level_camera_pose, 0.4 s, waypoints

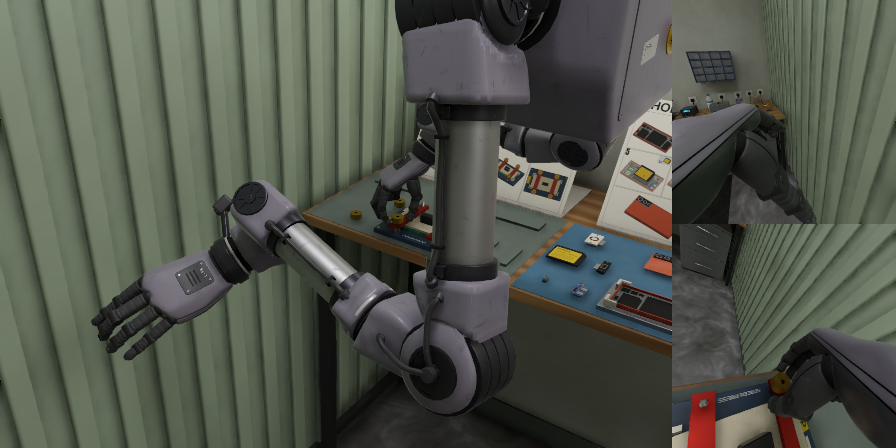R 129 717 1391, 1 100 1, -98 2 -18, 35, tips 15 22 125, 23 71 125, 5 72 125, -11 40 66, -27 38 59. L -266 567 811, -58 78 22, 63 26 73, 96, tips 15 12 123, 26 -105 124, 5 -106 125, -16 -106 122, -40 -102 103. Base. Camera 1630, 0 47 88, 100 1 0
R532679598501600501402502482035t500500500i500500500m500500500r500500500l500500500 L433642453442578522563526573096t500500500i500500500m500500500r500500500l500500500 B500500500

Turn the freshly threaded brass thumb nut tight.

R532679598500600500453500412035i499499500
